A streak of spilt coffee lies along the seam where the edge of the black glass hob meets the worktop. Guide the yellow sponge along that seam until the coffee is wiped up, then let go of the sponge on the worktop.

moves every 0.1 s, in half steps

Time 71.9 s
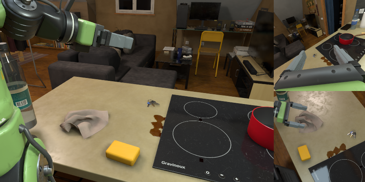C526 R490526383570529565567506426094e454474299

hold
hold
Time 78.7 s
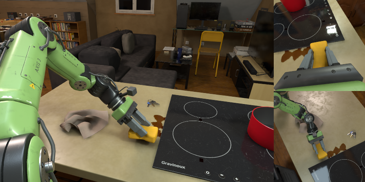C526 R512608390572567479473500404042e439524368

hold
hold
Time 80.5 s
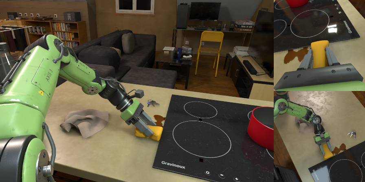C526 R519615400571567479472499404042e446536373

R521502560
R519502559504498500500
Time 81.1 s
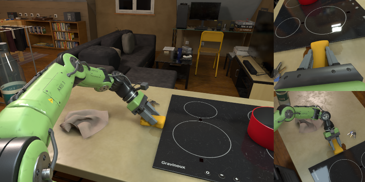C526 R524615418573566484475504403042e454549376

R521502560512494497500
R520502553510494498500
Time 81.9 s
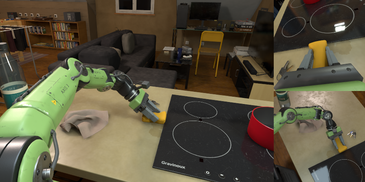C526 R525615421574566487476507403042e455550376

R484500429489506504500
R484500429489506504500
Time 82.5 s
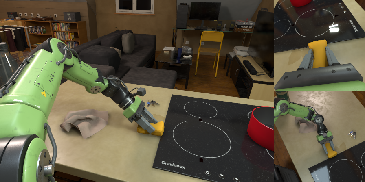C526 R520615402572567481473501404042e446536373

R480500436
R472500441
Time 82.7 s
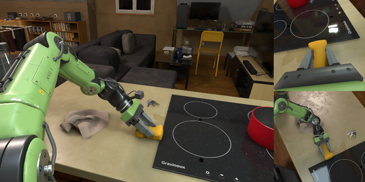C526 R518615396572567481473501404042e445532372

R462498448
R461498456
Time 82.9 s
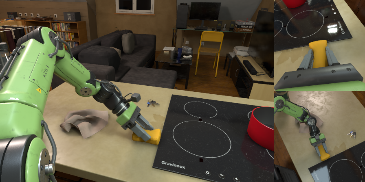C526 R514615391572567481473501404042e442529370

R466498467
R480498480
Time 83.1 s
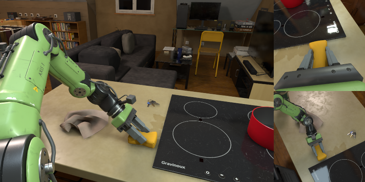C526 R511614388572567480473501404042e439527369

R492498490
hold
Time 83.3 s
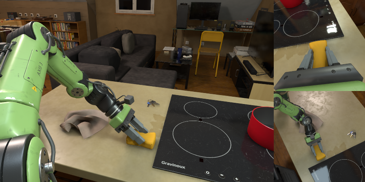C526 R510614387572567480473501404042e439526369

hold
R498500495499500502537
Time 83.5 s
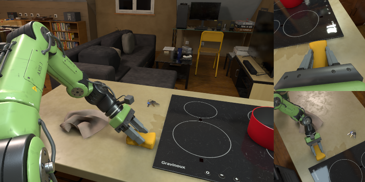C526 R510614387572567480473501404042e439526369

hold
hold
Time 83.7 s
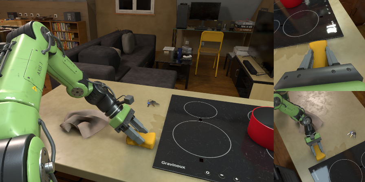C526 R510614387572567480473501404042e439526369

hold
hold
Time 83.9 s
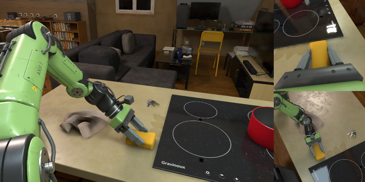C526 R510614387572567480473500404060e439526369

hold
hold
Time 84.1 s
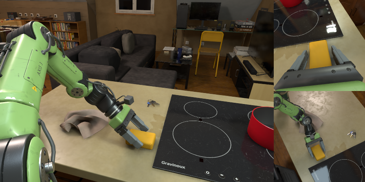C526 R509615387572567480473500404079e439526369

hold
R501496498500500500508
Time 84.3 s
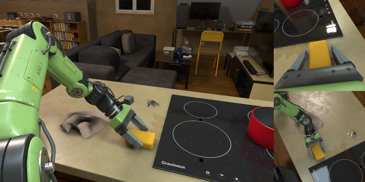C526 R509614387572567480473500404079e439526369

R493480501
R485460504500500500515
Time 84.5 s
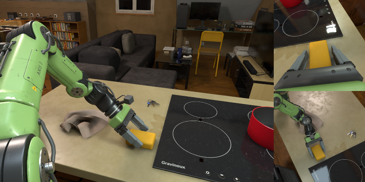C526 R509613387572567480473500404079e438525368

R471442507
R459432508
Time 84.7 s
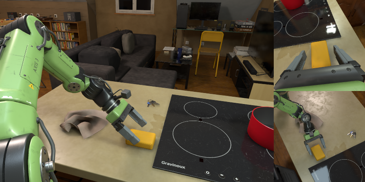C526 R506608388571567480473500404094e436522366

R453430512
R453436512
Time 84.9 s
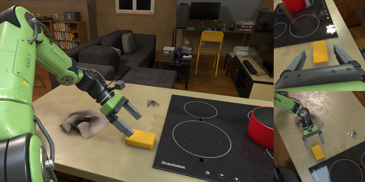C526 R501601389572567480473500404094e433517362

R464452508
R476466505
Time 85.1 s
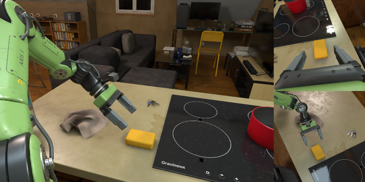C526 R496595390571567480473500404094e431514360

R490482502
hold
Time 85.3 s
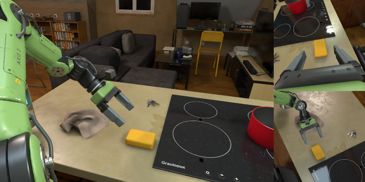C526 R495593391571567480473500404094e430514359

hold
hold
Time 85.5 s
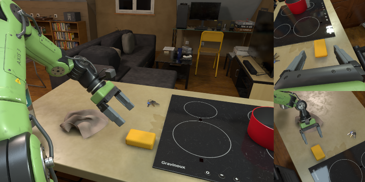C526 R495593391572567480473500404094e430514359

hold
hold
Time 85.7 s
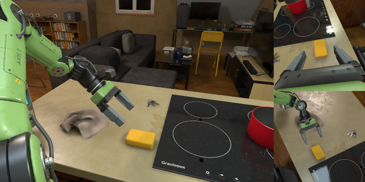C526 R495593391572567480473500404094e430514359

hold
hold
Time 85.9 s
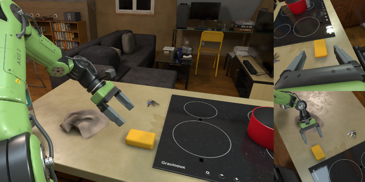C526 R495593391572567480473500404094e430514359

hold
hold
